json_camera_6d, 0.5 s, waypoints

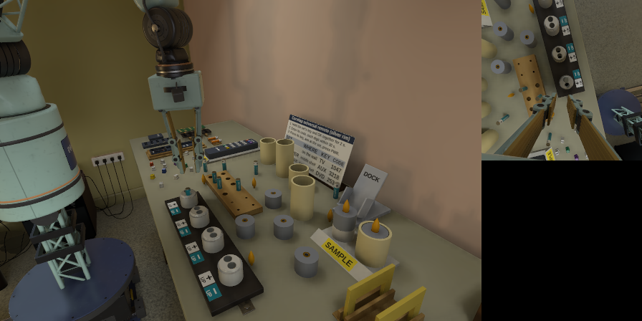R -143 8 747, 6 91 42, -100 8 -3, 30. Base. Camera 430, -6 -91 -42
{"arm": {"position": [-0.143, 0.008, 0.747], "rotation": [0.062, 0.413, -0.909, -0.996, 0.080, -0.032], "gripper": 0.030}, "base": [0.000, 0.000, 0.000]}

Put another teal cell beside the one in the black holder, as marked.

{"arm": {"position": [-0.132, -0.047, 0.921], "rotation": [0.229, 0.401, -0.887, -0.972, 0.145, -0.185], "gripper": 0.030}, "base": [0.000, 0.000, 0.000]}
